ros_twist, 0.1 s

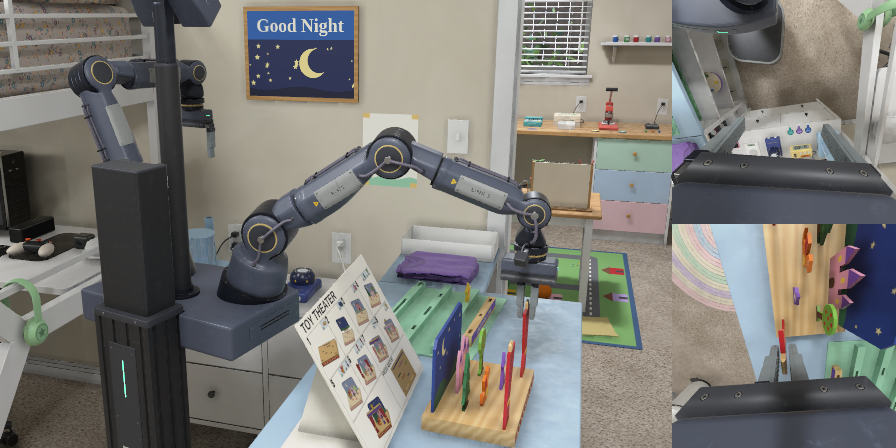R 218 -752 177, 0 0 -100, -17 99 0, 13. L 351 273 411, 0 0 -100, 0 100 0, 110. Base. Camera -1258 -1175 789, 82 50 -27, 52 -86 0

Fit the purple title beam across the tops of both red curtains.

right_twist: {linear: {x: 0.038, y: 0.026, z: 0.149}, angular: {x: 0.00, y: 0.00, z: 0.00}}
right_gripper: {position: 0.013}
left_twist: {linear: {x: 0.000, y: 0.000, z: 0.000}, angular: {x: 0.00, y: 0.00, z: 0.00}}
left_gripper: {position: 0.110}
cmd_vel: {linear: {x: 0.000, y: 0.000}, angular: {z: 0.00}}
